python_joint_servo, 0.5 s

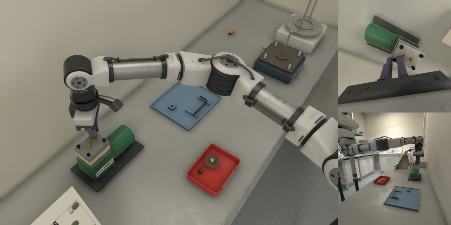R joints 15 95 -85 63 93 -97 -166, 856 187 145, -1 0 -100, -57 82 0, 15. Torso joints 611. Base. Camera 379 533 866, 36 -55 -75, -82 -57 3
arm.servo_j([0.257, 1.659, -1.489, 1.099, 1.618, -1.691, -2.899])
arm.gripper.move(0.015)
torso.move(0.611)
base.move(0.000, 0.000, 0.000)

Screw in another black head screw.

arm.gripper.move(0.000)
